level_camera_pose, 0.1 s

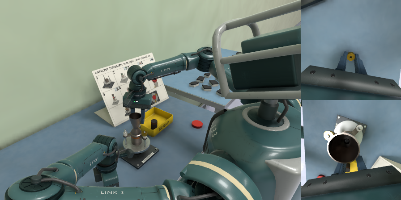R -52 531 744, 0 100 -1, -99 0 17, 27. L -141 658 497, -1 100 0, 36 0 -93, 22. Base. Camera 672, 0 50 86, 100 0 0
R487633436500600499401500517027 L465665374499600500536500407022 B500500500

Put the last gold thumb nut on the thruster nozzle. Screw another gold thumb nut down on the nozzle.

R486633435 L465663374499600500536500407016
